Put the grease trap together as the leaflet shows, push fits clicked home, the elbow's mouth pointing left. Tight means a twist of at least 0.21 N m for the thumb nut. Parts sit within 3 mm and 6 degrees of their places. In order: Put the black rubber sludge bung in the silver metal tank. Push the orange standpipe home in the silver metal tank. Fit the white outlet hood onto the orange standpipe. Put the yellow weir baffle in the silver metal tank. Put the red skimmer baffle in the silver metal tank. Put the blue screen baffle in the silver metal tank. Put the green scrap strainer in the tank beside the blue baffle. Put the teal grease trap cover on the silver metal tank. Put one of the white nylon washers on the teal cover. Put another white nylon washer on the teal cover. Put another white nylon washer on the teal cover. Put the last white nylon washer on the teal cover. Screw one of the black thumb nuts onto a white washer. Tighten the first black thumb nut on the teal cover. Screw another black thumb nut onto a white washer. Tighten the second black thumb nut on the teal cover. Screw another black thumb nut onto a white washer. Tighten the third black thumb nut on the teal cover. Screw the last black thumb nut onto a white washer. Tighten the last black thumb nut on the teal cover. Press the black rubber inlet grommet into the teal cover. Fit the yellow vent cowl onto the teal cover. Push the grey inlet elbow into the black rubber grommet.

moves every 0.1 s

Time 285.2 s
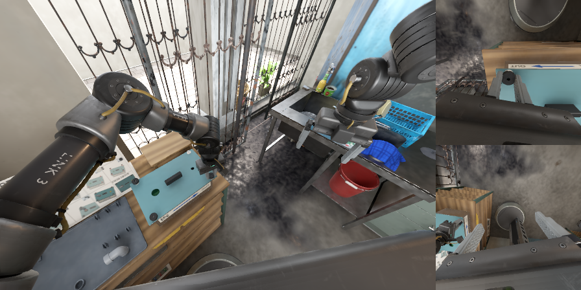C548 R574587320500600500589500455110e630506295 L491655340500600500411500454025e448546318

hold
hold
hold
L500500499500496500511
L501500499500490500500
L501501499500472500500
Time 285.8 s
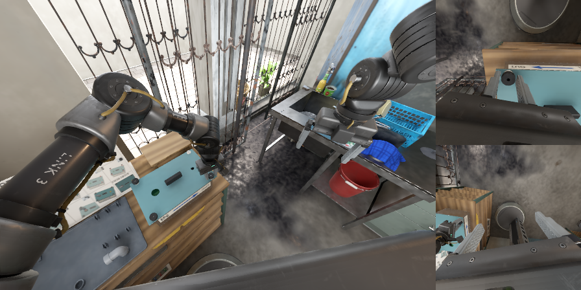C548 R574587320500600500589500455110e630506295 L491655339500600500413500450036e448546319

L500500500500454500500e486521504
L499500500500443500500
L499500500500440500500
L499500500500441500500
L500500499500440500500
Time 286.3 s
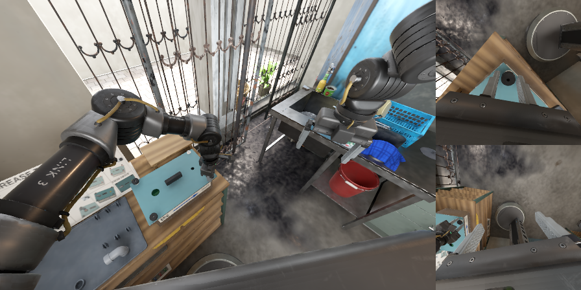C548 R574587320500600500589500455110e630506295 L491655339500600500482500402036e442555319

L500500499500439500500e494513500
L501500500500439500500
L500500500500439500500
L500500500500440500500
L499500500500440500500e499508500
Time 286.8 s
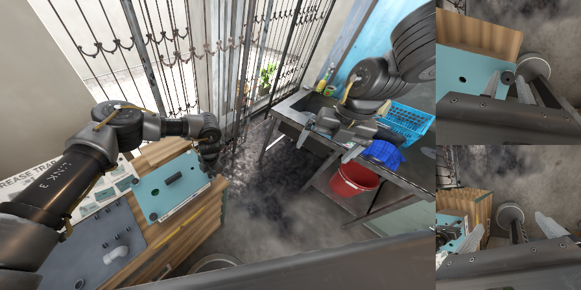C548 R574587320500600500589500455110e629506295 L491655339500600500574500432036e439562319

L500500500500439500500e500500500
L500500500500440500500e500499500
L501500499500440500500e500500500
L500500500500440500500e500499500
L500500500500441500500e500501500
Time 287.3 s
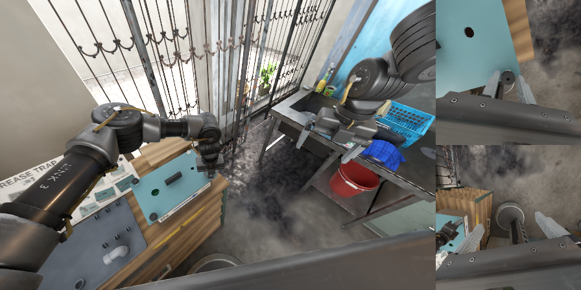C548 R574587320500600500589500455110e629506295 L491655339500600500596500527036e439563319

L499500500500440500500e500497500
L499500500500440500500
L500500500500440500500e501498500
L500500499500440500500e501501500
L500499500500440500500e503498501
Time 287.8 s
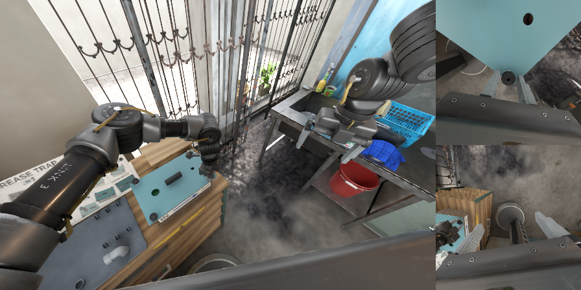C548 R574587320500600500589500455110e629506295 L491656339500600500530500595036e439563319

L500500500499440500500e501500500
L500500500499439500500e499500499
L500500500500439500500e501500500
L500500500500440500500e498502499
L500500500500443500500e501497500
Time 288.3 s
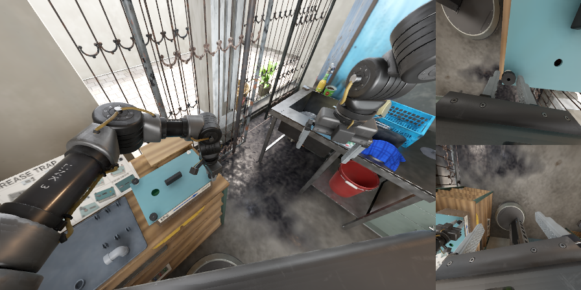C548 R574587320500600500589500455110e630506295 L491655339500600500436500576036e439563319

L499500500500462500500
hold
L500500499
hold
L500499500500500500500
hold
L500500500500501500464
